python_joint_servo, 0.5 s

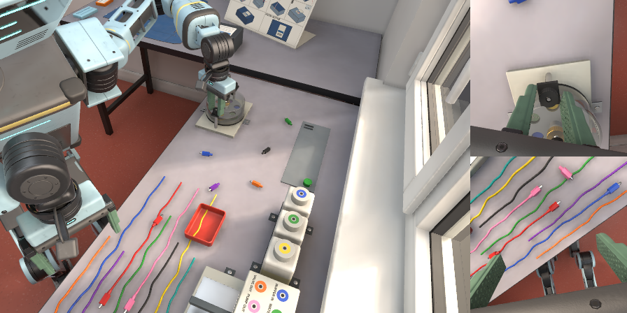R joints 145 10 -88 87 -72 96 -102, 499 9 199, 0 0 -100, 0 -100 0, 110. L joints 101 125 -68 131 101 -81 -77, 247 526 92, 0 0 -100, -100 -9 0, 30. Torso joints 254. Base. Camera 858 3 732, -48 49 -73, 67 74 6
right.servo_j([2.522, 0.181, -1.536, 1.514, -1.262, 1.677, -1.785])
right.gripper.move(0.110)
left.servo_j([1.759, 2.186, -1.192, 2.293, 1.768, -1.410, -1.343])
left.gripper.move(0.030)
torso.move(0.254)
base.move(0.000, 0.000, 0.000)

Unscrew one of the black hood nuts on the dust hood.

right.servo_j([2.521, 0.182, -1.537, 1.515, -1.263, 1.676, -1.786])
left.servo_j([1.851, 2.169, -1.239, 2.298, 1.739, -1.463, -2.502])
